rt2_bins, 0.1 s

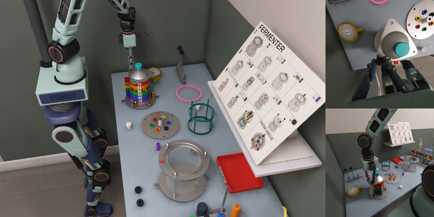R 329 128 209, -1 -1 -100, 4 -100 1, 25. Base. Camera 235 -1204 1065, 15 73 -67, 98 -20 0

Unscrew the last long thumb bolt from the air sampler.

0 128 128 128 128 128 119 190 128 128 128
